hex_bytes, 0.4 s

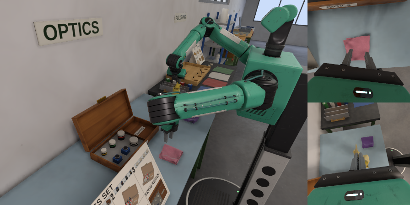R 190 455 1134, 28 79 55, 90 -1 -44, 2. L 132 720 871, 0 100 0, 67 -1 74, 39. Base. Camera 829, 3 48 88, 100 -6 0

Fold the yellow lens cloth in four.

8047FF80E800800800FE58047FD803800800800A54800800800
